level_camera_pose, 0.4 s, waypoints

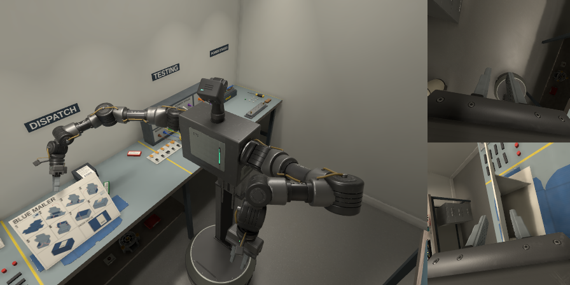R -808 942 835, 0 74 -67, -67 49 55, 44. L 79 818 402, -17 96 -23, -80 0 60, 30. Base. Camera 1231, 0 61 79, 100 0 0
R298736459500574433433549555044 L520704351483596477420500560030 B500500500

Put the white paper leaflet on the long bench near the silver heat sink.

R297746450500574433433549555044 L520704350
